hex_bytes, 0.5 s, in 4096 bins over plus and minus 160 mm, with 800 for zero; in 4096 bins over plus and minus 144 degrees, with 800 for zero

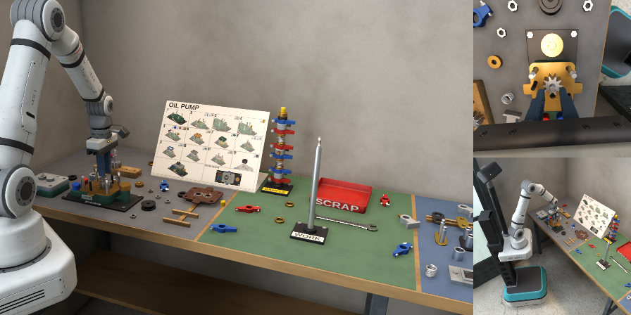R -419 553 1312, 0 100 0, -27 0 -96, 24. Base. Camera 1459, 1 35 94, 100 -3 0

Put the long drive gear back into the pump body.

6AC4F0754802800813C7D800800800
